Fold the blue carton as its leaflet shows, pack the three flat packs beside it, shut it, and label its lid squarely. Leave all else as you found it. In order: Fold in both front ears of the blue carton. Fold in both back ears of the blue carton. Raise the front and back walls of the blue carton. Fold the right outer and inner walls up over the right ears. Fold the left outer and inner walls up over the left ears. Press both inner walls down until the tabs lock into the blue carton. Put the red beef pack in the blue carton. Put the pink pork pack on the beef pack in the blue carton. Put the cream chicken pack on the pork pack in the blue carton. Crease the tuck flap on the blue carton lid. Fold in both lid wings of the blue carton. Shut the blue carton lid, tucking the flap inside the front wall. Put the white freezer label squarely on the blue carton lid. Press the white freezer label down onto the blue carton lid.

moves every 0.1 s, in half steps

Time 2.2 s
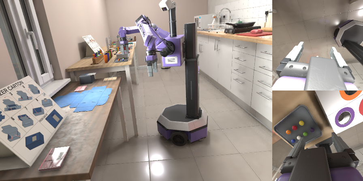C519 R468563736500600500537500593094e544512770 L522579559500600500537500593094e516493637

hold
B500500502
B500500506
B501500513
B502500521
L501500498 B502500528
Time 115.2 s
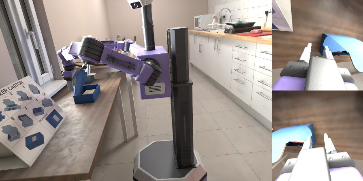C519 R397576607484595475498525597043e483536652 L396576521485595526505475597044e454516440

R532504465 L535504532
R529504460 L530504538e496494516
R525504454 L526504543e493496521
R517502453 L518504544e489498526
R509502452 L511502546
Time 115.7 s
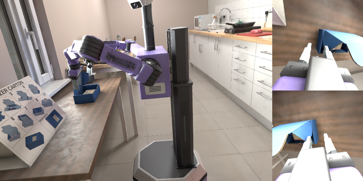C519 R403577600484595474498526597044e485536653 L401577528485595526506475597044e454514443

R501500461503486503500 L502502538498514504500
R490500476507462509500 L491500522495540511500
R482498492510434517500 L484500508491566518500
R474496500512414522500e478514491 L476498501488586523500e477538497
R472496499515402526500e476516490 L474496500485598526500e475542498
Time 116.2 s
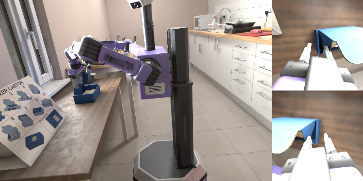C519 R401577595485595475470520593044e481535651 L400577532485595526533480592044e451516446

R471494497516398528500e474516489 L471494503484602528500e475544503
R473494493516394528500e473512487 L471494507483606530500e475542509
R473492487518392529500e472512484 L473492513483608530500e477538514
R476492484518392529500 L475492518483608530500e477538519
R479490478518394529500 L478490521483608530500e480534522
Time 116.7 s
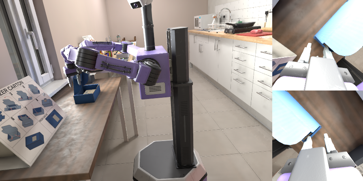C519 R395575594485596475414500551044e476538648 L395575534486595526588500548044e446524448

R482492475515392526500 L482492523484608528500e478536528
R485492474515388521500 L487492525485612522500
R494498478513404516500 L495498522487596516500
R507504483509436510500 L507504516492564510500
R521512491502468512500 L520512508499532513500
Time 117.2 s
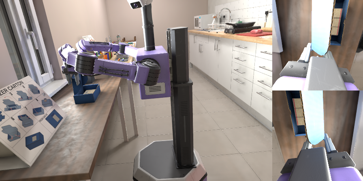C519 R393574590489596475402485486044e471539644 L392574538490596525597515482044e443530453

R530518495492486520500 L529520503509512519500
R536524497484492528500 L534524501516506528500
R536528497480494533500 L536528502521506533500e515530422
R536530497479494535500 L536530502522508535500
R534532497477492534500 L534532501525510534500
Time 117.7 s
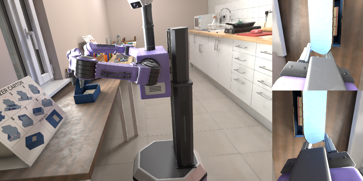C519 R399579589475590466408467481044e482545653 L398579538475591535592533477045e445534442

R531534498479490535500 L532532500522510535500
R529536497479488535500 L530536501522512535500
R527538498483490536500 L528538501519510534500
R524538499490492535500 L525540502512508533500
R520532499495496528500 L519532501506504526500
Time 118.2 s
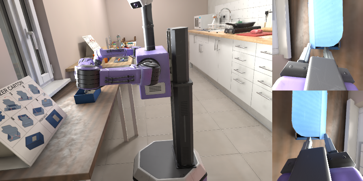C519 R405586589457577453420443481044e498551660 L404586538458577549579557478045e449541430

L513522501
R506510500
L502504501499500502500
hold
hold
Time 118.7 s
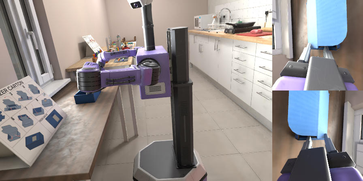C519 R406588589452573452425437480044e503552661 L405588538453573550574563478045e449542429

L500486474500500500505e515504474
L501466451
L506428444
L513398462499498497500
L522396505488492482500
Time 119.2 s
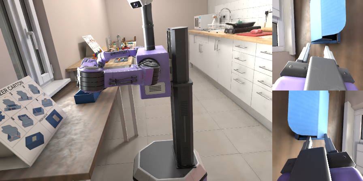C519 R406588589452573452425437481044e503552661 L406580531453573550574563478050e454540423

L530416547476482464500e471408592
L535446584464474446500
L539470605458468435500
L542484614454466429500
L544490618454464429500e486444732
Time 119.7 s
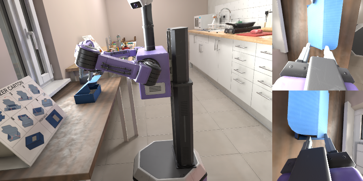C519 R406588589452573452425437481044e503552661 L412569545475593526594530482050e447521450

L546502614457466432500e501478728
R498500504 L544514603462470441500e511510705
R498492525 L535538573474480459500
R494484547498502495500 L524556540
R467480558491504481500 L513552516
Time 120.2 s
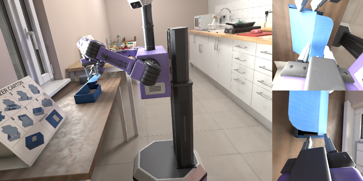C519 R406587592452573452424438481044e504552662 L419573563508600500600492497050e448521485

R437478552483506463500
R409478538476508449500e386494468 L500516500501500498500
R395484519472510441500e356498449
R395498487472510443500e354498433
R402516455475508446500e353504420
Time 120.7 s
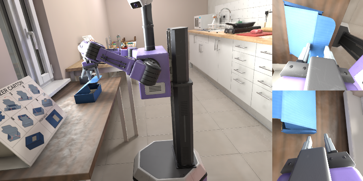C519 R390584599473577442408462493044e485551655 L420577563509600500600491498050e447522486

R407534431479508452500
R414542419481508457500 L500500500
R427548409483508463500
R442550405486506471500
R461550400489506478500
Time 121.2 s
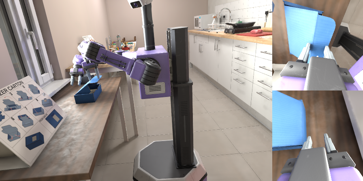C519 R374591584493573432400490500044e461553637 L420577563509600500600491498050e447522486

R477552399493504484500
R488550402494504489500
R493546411496502490500
R498534432
R499522456
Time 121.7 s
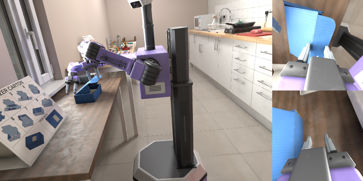C519 R371600566499571429400500502044e453557626 L420577563509600500600491498050e447522486

R498510478
R499504491500502500500
hold
hold
hold
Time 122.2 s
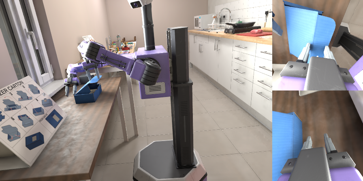C519 R371602563498571429400500502044e453557625 L420577563509600500600491498050e447522486

R507498503500502500540e506510511 L502502501500502500500
R515498506e516506524 L504504502
R521498511500504500500 L506506502500504500500
R523498512500504500500 L506510502501506507500
R518498509500504500500 L495516502502504538500
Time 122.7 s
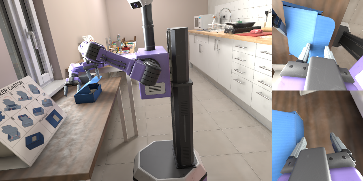C519 R374602564497571430400500504084e455558629 L420578563509600499600491496050e447523486

L482520501502502568500e514458467
L471520501503502566500
L465516501
L461518501502500516500
L459524500501500498500
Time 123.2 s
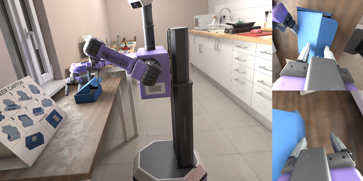C519 R375601565496571430400500505083e456557631 L416581564477597501597523494051e449518482

L461528501500498489500
L465526501500500485500
L477526499500500496500
L490526498501500513500
L503526499500500530500
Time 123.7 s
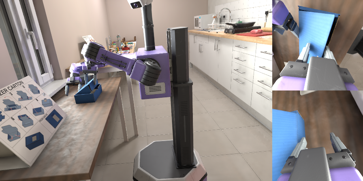C519 R375601565496571430400500505083e456557631 L411586564482598501598518494050e447522484

L510524498502498538500e511474489
L513522499501500520500
L513518499500500496500
L509514499500500485500
hold
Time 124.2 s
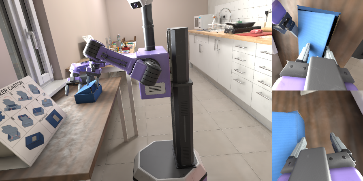C519 R375601565496571430400500505084e456557631 L413589564471596502596529495051e447520483

hold
hold
hold
L510506498499500493511
L518510499498498488500
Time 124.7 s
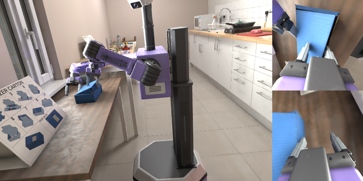C519 R375601565496571430400500505084e456557631 L414590564474596502596526494062e447521483

L518514499499500476500
L518518499498500462500
L513524499498500458500
L509530499497500460500
L504528500498500469500
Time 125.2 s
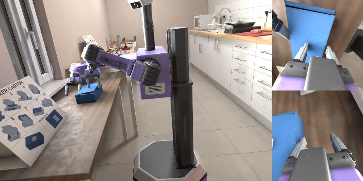C519 R375602565496571430400500505084e456557631 L416593564493600500600507495062e445526484

L502524501499500476500e489538511
hold
hold
L502514501
hold
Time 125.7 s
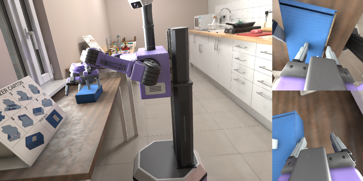C519 R375601565496571430400500505084e456557631 L416594564501600500600499495062e444529485

hold
R490472530 L502488501
R486442561 L498462499
R499414592504504500500 L487440490
R527406602513508501500 L473430480501500498500
R565418600528514501500e572448582 L458438470501500503500e501484487
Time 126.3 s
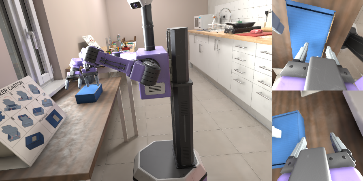C519 R375591576495572431400500507084e459552634 L415588563503600500600497495062e445527485

R593436595540520502500 L444452464e498494484
R614450590549526501500 L435462458500500504500e496498483
R624454588552528500500 L435468458e496502488
R624458583552528500500 L453476468
R616460576548526500500 L473486482499500502500
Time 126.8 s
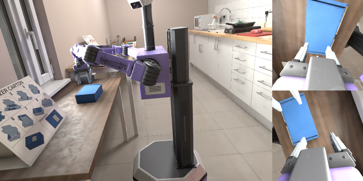C519 R395580594485589457403494522084e479543651 L403579555501600500600499495062e445526482

R587472557537520500500
R558482537526514500500
R529492519
hold
hold
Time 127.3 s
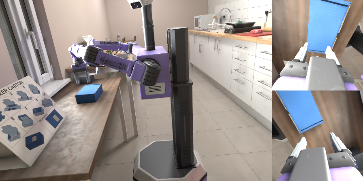C519 R407576602481595475405489530084e489541656 L402579555500600500600500495062e445526482

hold
hold
B499500496
B497500485
B495500469
R503500503 B492500453
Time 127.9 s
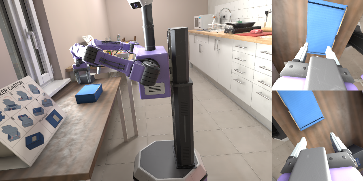C519 R410576606481595476406490534084e494541657 L404579559500600500600500491062e444526486

R505500504 L503500503 B490501440
L503500503 B488501431
R504498502 B487501426
B487501425
B488501428
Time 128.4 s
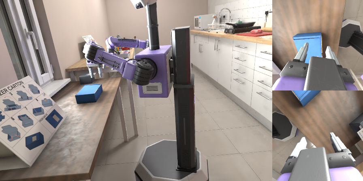C519 R439576632475595481417490555084e533541661 L421579588500600500595500467062e443526507

B489501435
B491501447
R499500497 B493500460
B496500476
L497500497
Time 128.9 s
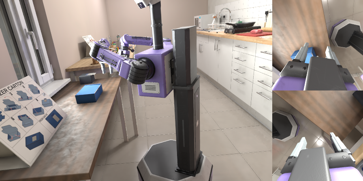C519 R463576646472595486428489569084e560541658 L438579606500600500587500451062e445526522

R494500498 L495500496
hold
hold
hold
hold
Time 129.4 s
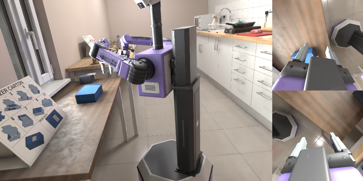C519 R463576646472595486428490569084e560541658 L438579605500600500587500451062e444526522

hold
R475500507486524503460 L464502468502490505460
R452502517472548506460 L427504435502480510460
R431502526458568507460 L394506406505470515460e448480405
R421502528454574507480 L380506397504468517474e451484398
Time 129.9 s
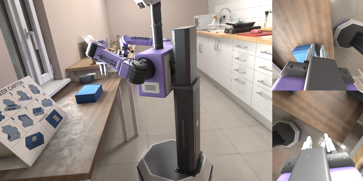C519 R457576648467593481442497582035e558541659 L429579598496600501591504458021e440524514

R421500530453576509500 L379506394506466518500e456490397
R420500532453578509500 L379506394506466518500e463492400
R420500532453580509500 L382506393504466517500e471494404
R419500534453580509500 L380506392504466517500e475500408
R418502536452580511500 L380506392504468517500
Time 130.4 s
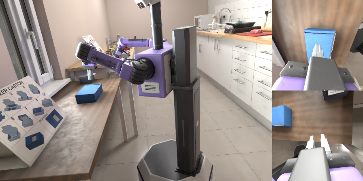C519 R442576654451583474490524596024e551541658 L406581578484599502597516480000e433522494

R419502538452580511500 L385506396504468517500
R419500538452580511500 L416504424
R419500538452578511500e467506497 L451502456501486507500
R421500539453578509500
R422502542453578509500
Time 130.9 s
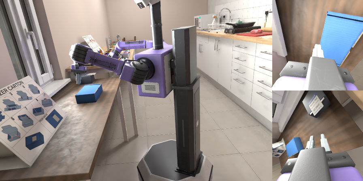C519 R426577661434572480535554577024e545541658 L390582564476597502597524495000e431522484

R422500542453580509500
R423500540452580511500
R423500540452580511500
R425500540452580511500e441482480
R427502541455576510500
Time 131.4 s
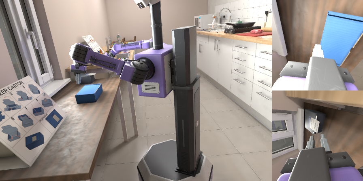C519 R411577669423564497561574529024e536538655 L390581564476597501597524495000e431522484

R433500537459570509500
R450500527471552507500
R469498518481536505500
R485498509
hold
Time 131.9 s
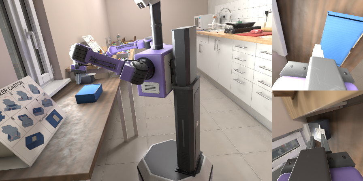C519 R402577674422562511561579492024e526535651 L390582564476597501597524495000e431522484

hold
hold
hold
Re497492497
Re494474489
Re492460482
